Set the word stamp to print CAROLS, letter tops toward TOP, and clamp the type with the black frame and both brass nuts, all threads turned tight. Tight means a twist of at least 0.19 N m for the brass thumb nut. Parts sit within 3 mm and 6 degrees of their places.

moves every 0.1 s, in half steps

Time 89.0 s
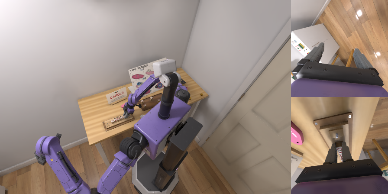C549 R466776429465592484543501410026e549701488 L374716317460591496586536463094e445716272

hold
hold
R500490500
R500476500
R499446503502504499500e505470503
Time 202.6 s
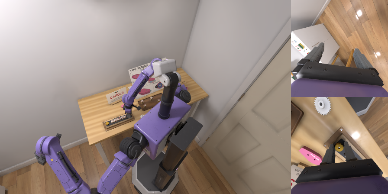C549 R476776433500600500496500400032e529668470 L374716317460591496586536463094e445715272

R500502500500352500500e519550540
R500500500500352500500
R500500500500352500500e516550531
R500500500500350500500
R500500500500350500500e514548525
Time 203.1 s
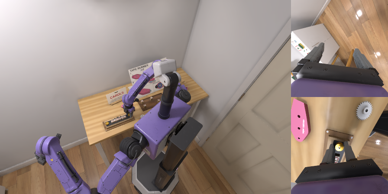C549 R476776433500600500583499445032e533678477 L374716317460591496586536463094e445715272

R501500502501350502500
R501500502501352502500e515544520
R501500502501352502500
R500500500500352500500e511544515
R500500500500352500500
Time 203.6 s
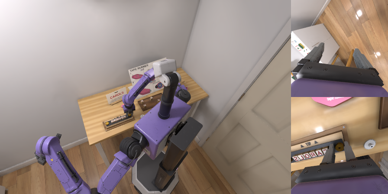C549 R476776433500600500590500543032e535686481 L374716317460591496586536463094e445715272

R500502500500358500500e510542512
R500502500500396500500
hold
hold
R500498500500494500468
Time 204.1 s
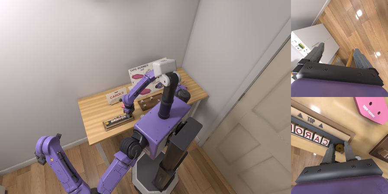C549 R476776433500600500545500589032e537692483 L374716317460591496586536463094e445715272

hold
hold
hold
R501500497500508500500
R501500497500546500500
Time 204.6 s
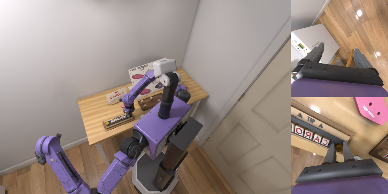C549 R476776433500600500546500589025e537691483 L374716317460591496586536463094e445715272

R501500497500590500500e494476494
R501500497500626500500e491470490
R501500497500642500500
R501500497500648500500e487464485
R501500497500650500500
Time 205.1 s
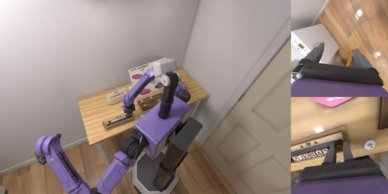C549 R476776433500600500597500524025e535686481 L374716317460591496586536463094e445715272

R499500498500652500500e489464485
R499500498500652500500
R499500498500652500500
R499500498500650500500e486454475
R499500498500650500500
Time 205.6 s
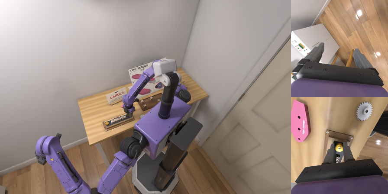C549 R476776433500600500570500429025e532677477 L374716317459591496586536463094e445715272

R499500498500650500500e485456471
R499500498500650500500
R499500498500650500500e485454465
R499500498500650500500
R499500498500650500500e481452454
